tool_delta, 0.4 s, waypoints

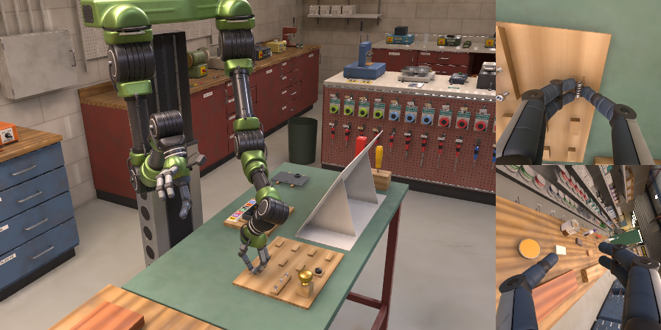R -191 501 993, 5 38 -92, -37 -85 -37, 60, tips 0 -39 145, 12 38 146, -12 38 146. L -3 870 1251, 0 100 0, -87 0 50, 8, tips 0 13 145, 12 -12 147, -12 -12 147. Base. Camera 1760, -1 38 93, 100 3 0

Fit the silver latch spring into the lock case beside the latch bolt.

R500500500500500500501t500500500i500500500m500501501 L496504483501500499492t500498499i500502499m500502500
